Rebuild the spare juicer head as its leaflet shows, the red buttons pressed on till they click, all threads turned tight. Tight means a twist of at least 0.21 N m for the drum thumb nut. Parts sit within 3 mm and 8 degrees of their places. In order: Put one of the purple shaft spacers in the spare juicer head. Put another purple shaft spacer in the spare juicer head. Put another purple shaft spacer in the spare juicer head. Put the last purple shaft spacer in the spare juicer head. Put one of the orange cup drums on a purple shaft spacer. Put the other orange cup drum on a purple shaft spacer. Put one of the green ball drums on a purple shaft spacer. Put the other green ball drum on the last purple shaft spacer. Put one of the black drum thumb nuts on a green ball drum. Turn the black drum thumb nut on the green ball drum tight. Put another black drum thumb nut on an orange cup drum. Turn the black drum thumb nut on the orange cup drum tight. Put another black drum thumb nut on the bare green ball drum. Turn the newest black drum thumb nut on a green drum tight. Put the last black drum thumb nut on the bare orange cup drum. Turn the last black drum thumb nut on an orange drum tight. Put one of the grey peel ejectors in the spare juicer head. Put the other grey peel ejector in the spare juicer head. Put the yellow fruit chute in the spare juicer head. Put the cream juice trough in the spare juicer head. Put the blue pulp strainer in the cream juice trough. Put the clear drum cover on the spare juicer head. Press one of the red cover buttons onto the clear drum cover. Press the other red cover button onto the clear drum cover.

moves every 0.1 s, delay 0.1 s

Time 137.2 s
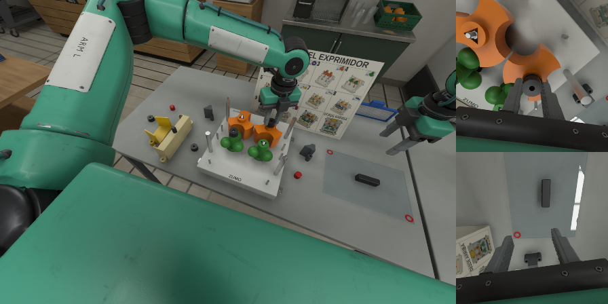C557 R621598319500600500477500403059e658535234 L539603348499600498600501496029e449527351

L499499500500554498500
L499499500500554498500e498511503
L499499500500554498500
L499499500500554498500e500509502
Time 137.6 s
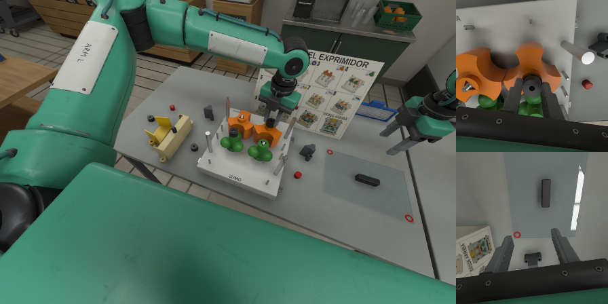C557 R621598319500600500477500403059e658535234 L539603348499600499566500424029e448531352

L499499500499554498500
L499499500499554498500
L499499500500554498500e499510502
L499499500500554498500
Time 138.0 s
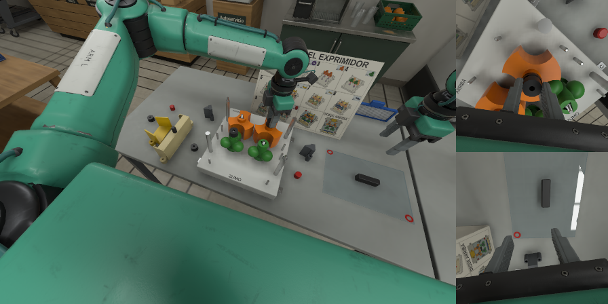C557 R621598319500600500477500403059e658535234 L539603348499600499490499400029e447535353

L499499500499554498500e501507501
L499499500499554499500
L499499500500554499500
L499499500500554499500e502507501
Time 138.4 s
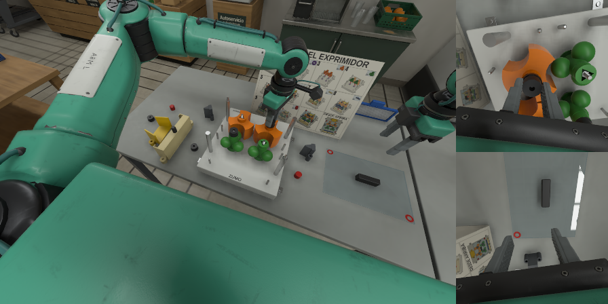C557 R621597319500600500477500403059e658535234 L539603348499600499421499439028e447538354

L499499500500554498500
L499498500500554498500
L499498500500554498500e501507501
L499498500500554498500
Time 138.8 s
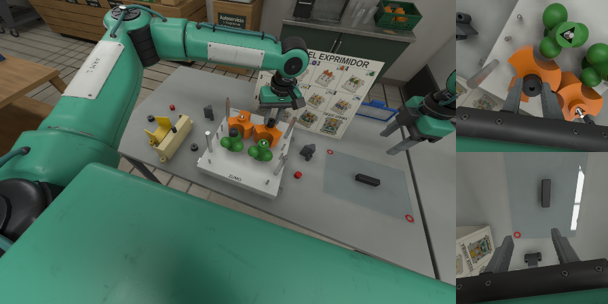C557 R621597319500600500477500403059e658535234 L539603348499600498401500516028e446541354

L499498500500553498500e502503500
L499498500500554498500
L499498500500554498500
L499498500500554498500e499506501
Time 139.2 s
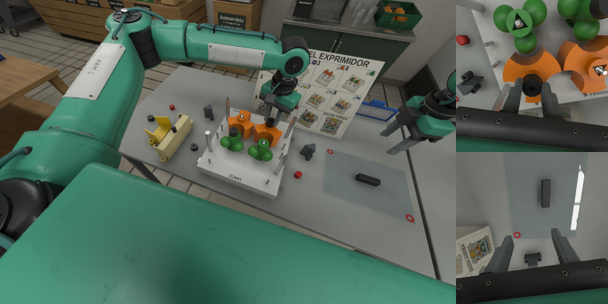C557 R621597319500600500477500403059e658535234 L539603348499600498443500582028e446543354

L499498500500551498500
L499498500500532498500
hold
hold
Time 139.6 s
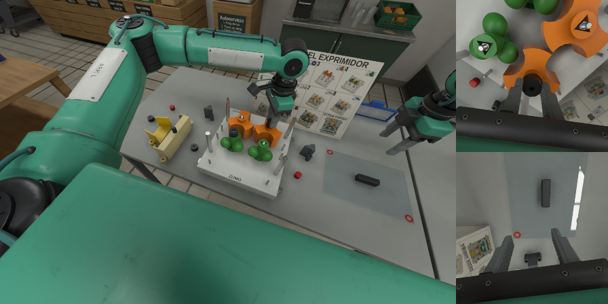C557 R621598319500600500477500403059e658535234 L539603348499600499489501599028e446545354

hold
L499498500499497500513
L499498500499491500500e500498500
L499499499500473500500
L498499499500455500500e501494499
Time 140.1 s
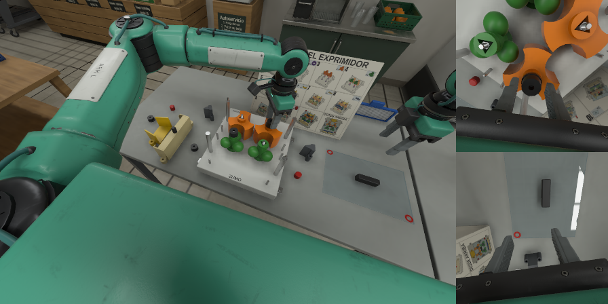C557 R621598319500600500477500403059e658535234 L539603348500600499478501597041e446544354

L498499498500447501500
L499499499500446501500
L499499499500446501500e501497500
L499500500500446501500
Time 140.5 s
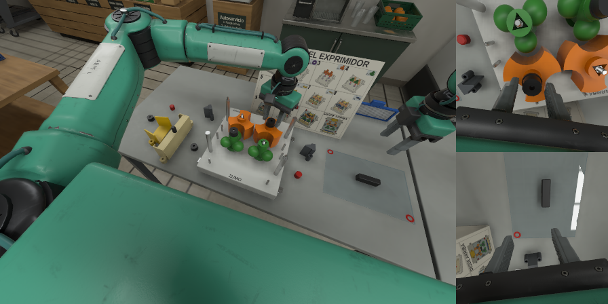C557 R621597319500600500477500403059e658535234 L539603348500600498415501553041e446541354

L499499499500446501500e503493499
L499500499500446501500
L499498499500446501500
L498499499500446501500e502494499
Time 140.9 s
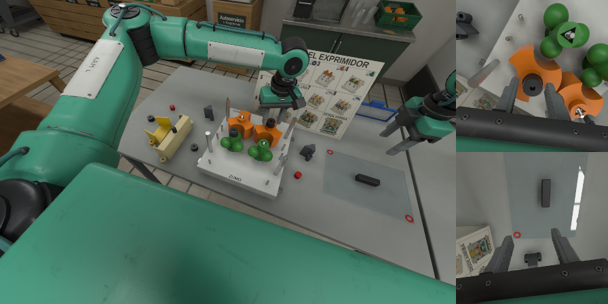C557 R621598319500600500477500403059e658535234 L539603348500600498403499475041e446539354

L498499500500446501500
L499499499500446501500
L499499499500446501500e503494499
L499499499500446501500
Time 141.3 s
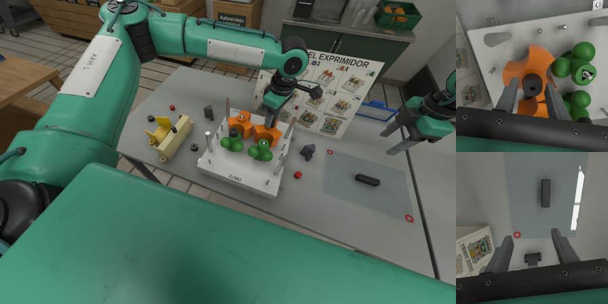C557 R621597319500600500477500403059e658535234 L539603348500600498452499412041e447536353

L499499500500446501500
L498500499500447501500e504492498
L498499499500446501500
L499498499500446501500
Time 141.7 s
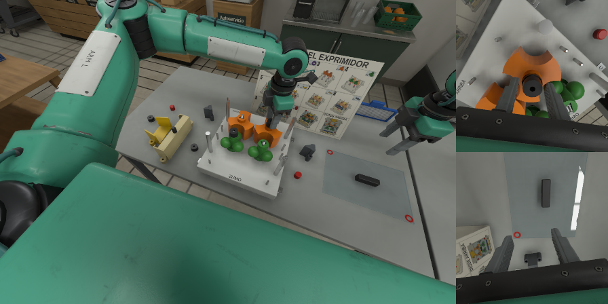C557 R621598319500600500477500403059e658535234 L539603348500600499531499405041e447532352

L499499499500446501500e504492498
L499499500500446501500
L499499499500446501500
L498500499500446501500e503492498
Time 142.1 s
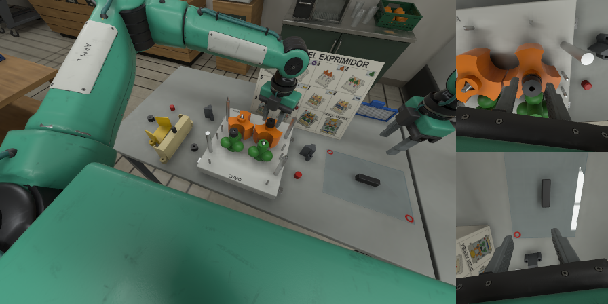C557 R621597319500600500477500403059e658535234 L539603348500600499590500457041e448529352

L498499499500446501500
L499498500500446501500e503489497
L499499500500446501500
L499499499500446501500e504489496
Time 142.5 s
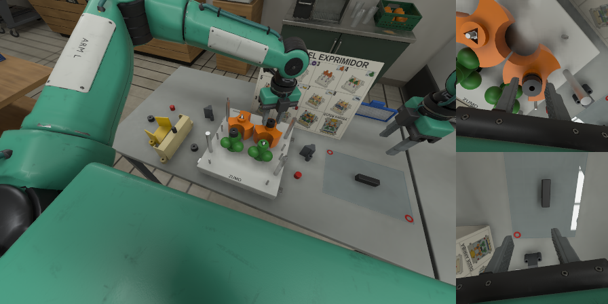C557 R621598319500600500477500403059e658535234 L539603348500600498593501537041e449524350

L499500499501446501500
L498499499501450501500
L498499499500469500500
L499499499500489500500
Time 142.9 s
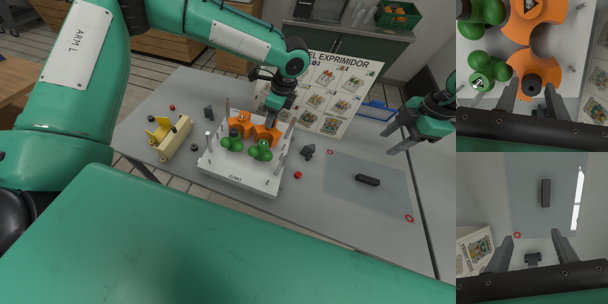C557 R621597319500600500477500403059e658535234 L539603348499600499543501590041e450520349

L499499500
hold
hold
hold
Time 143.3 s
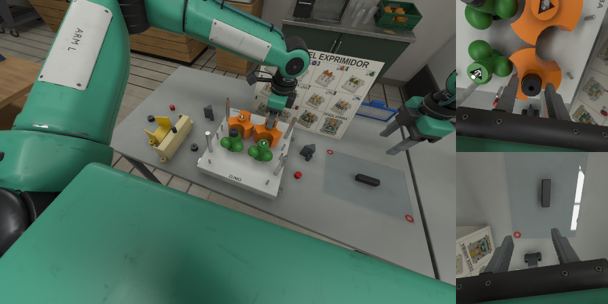C557 R621597319500600500477500403059e658535234 L539603348499600499539501592041e450520349

L498499499500503499460
L498499499500509499500e501500500
L499499499500527499500
L499499500500544499500
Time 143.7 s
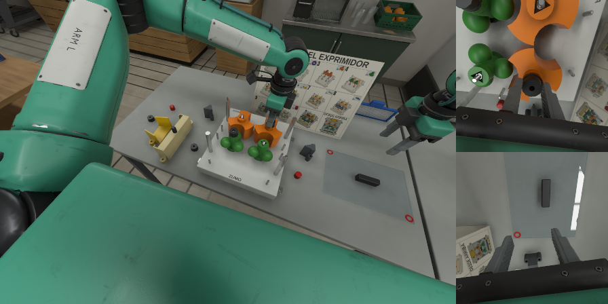C557 R621598319500600500477500403059e658535234 L539603348500600499556501583029e450521349

L499499500500552499500e498514505
L499499500500554499500
L499499500500554498500e497513504
L499499500500554498500
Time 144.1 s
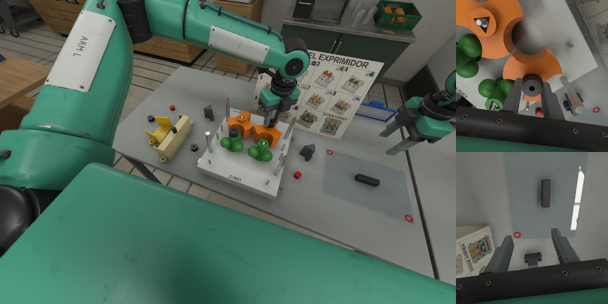C557 R621598319500600500477500403059e658535234 L539603348499600499598501517029e449526351

L499499500500555498500e498511503
L499499500500554498500
L499499500500554498500
L499499500500554498500e499509502
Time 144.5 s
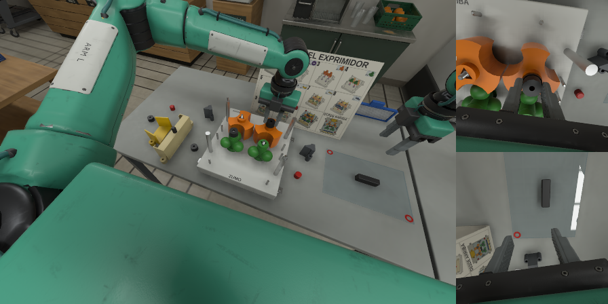C557 R621598319500600500477500403059e658535234 L539603348499600499580500440029e448531352

L499499500499554498500
L499499500499554498500
L499499500499554498500e499510502
L499498500499554498500
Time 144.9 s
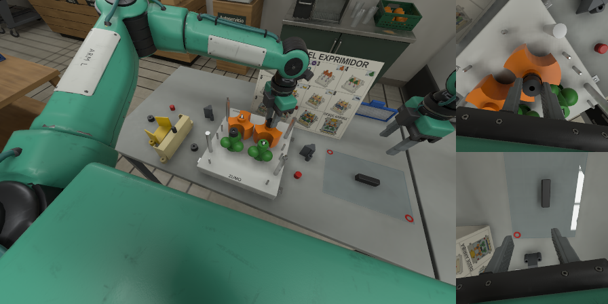C557 R621597319500600500477500403059e658535234 L539603348499600499511499401029e447534353

L499498500500554498500
L499498500500554498500e501507501
L499498500500554499500
L499498500500554499500
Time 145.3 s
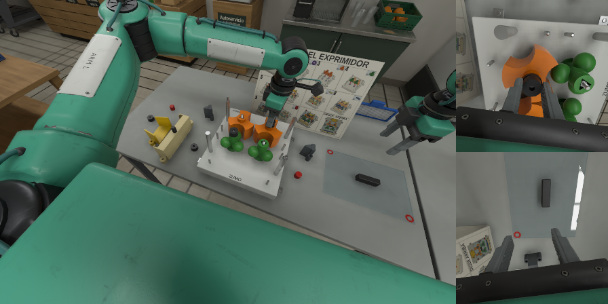C557 R621597319500600500477500403059e658535234 L539603348500600499435499424029e447537353

L499498500500554499500e500505501
L499498500500554498500
L499498500500554498500
L499498500500554498500e499507501
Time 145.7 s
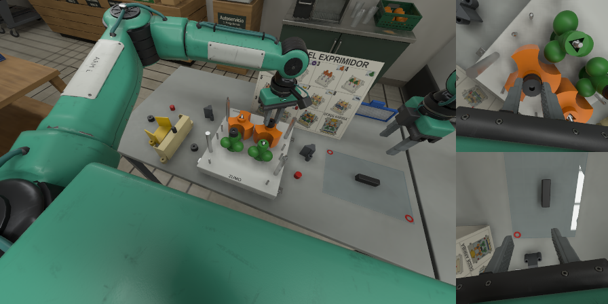C557 R621598319500600500477500403059e658535234 L539603348499600498400499496029e446541354

L499498500500553498500
L499498500500554498500e500503500
L499498500500554498500
L499498500500554498500
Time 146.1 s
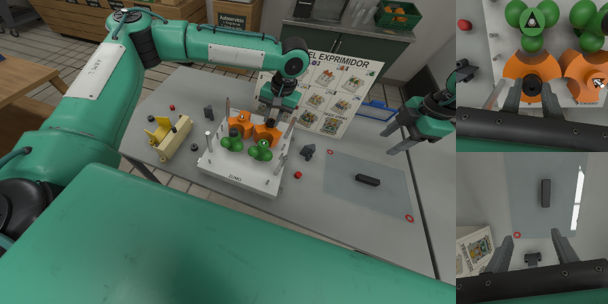C557 R621597319500600500477500403059e658535234 L539603348499600499428500570029e447542354

L499498500499554497500e499506501
L499498500499551498500
L499498500500531498500
L499498500500511499500
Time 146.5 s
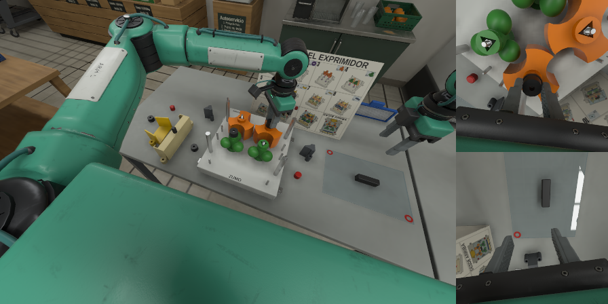C557 R621598319500600500477500403059e658535234 L539603348499600499487501599029e446545354

hold
hold
L499498500500497500512
L499498500500490500500
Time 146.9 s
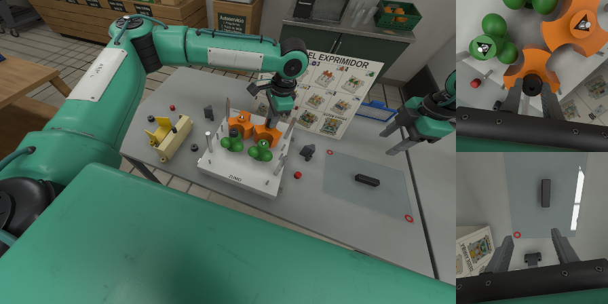C557 R621598319500600500477500403059e658535234 L539603348500600499488501599041e446545354

L499499499499473500500e500498500
L499500499500456500500
L499499499500447501500e502494499
L499499498500446501500
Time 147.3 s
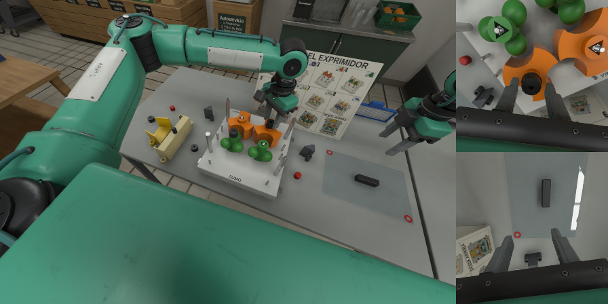C557 R621598319500600500477500403059e658535234 L539603348500600499435501576041e446543354

L499499499500446501500
L498499499500446501500e500497500
L498499500500446501500
L499499499500446501500e502494499
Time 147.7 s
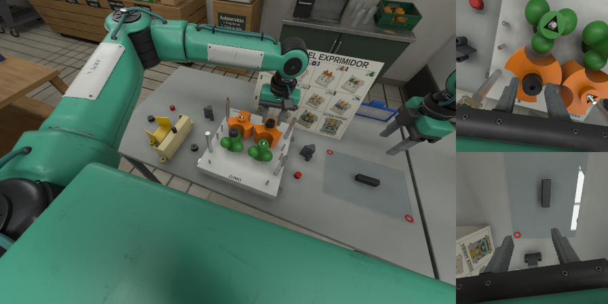C557 R621598319500600500477500403059e658535234 L539603348500600499400500505041e446542354

L499500499500446501500
L499499499500446501500e502494499
L498499500500446501500
L498499499500447501500e502494499
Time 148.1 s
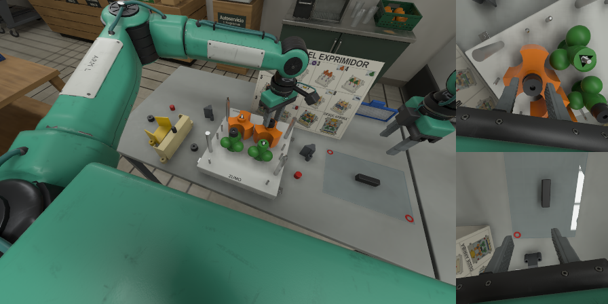C557 R621598319500600500477500403059e658535234 L539603348500600499428499431041e446538354

L499499499500446501500
L499499499500446501500e502494499
L499499499500446501500
L499499499500445501500e504491498
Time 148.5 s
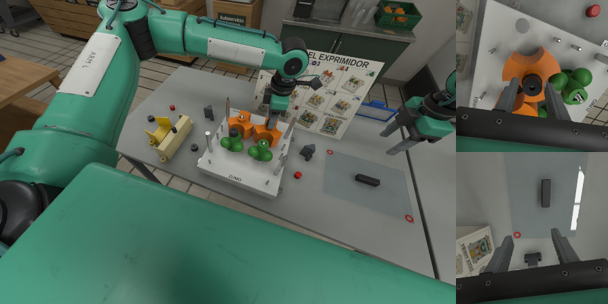C557 R621598319500600500477500403059e658535234 L539603348500600499501499400041e447535353

L499499499500446501500
L499498500500446501500
L498499500500447501500e501495499
L498500499500447501500e503491498
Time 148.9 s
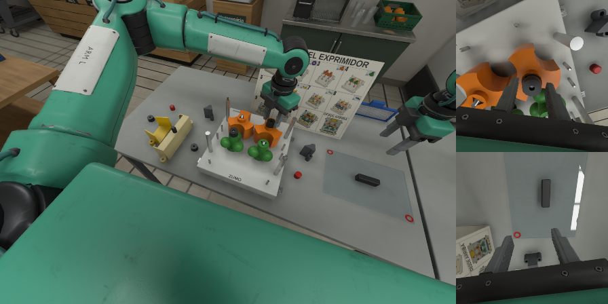C557 R621598319500600500477500403059e658535234 L539603348500600499574499432041e447532352

L499499499500447501500
L499499499500446501500e502492498
L499499499500445500500
L498499499500446501500e503490497
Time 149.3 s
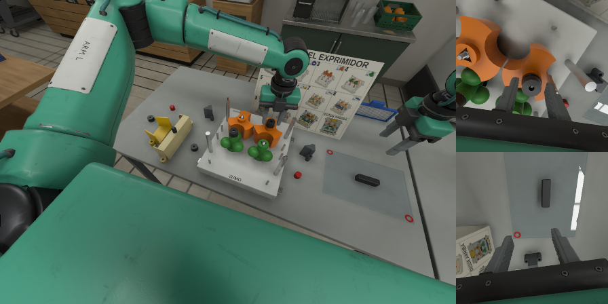C557 R621598319500600500477500403059e658535234 L539603348500600499600500507041e448527351

L498499500500446501500
L499499500500447501500e505489496
L499499499500446501500
L499499499501449501500
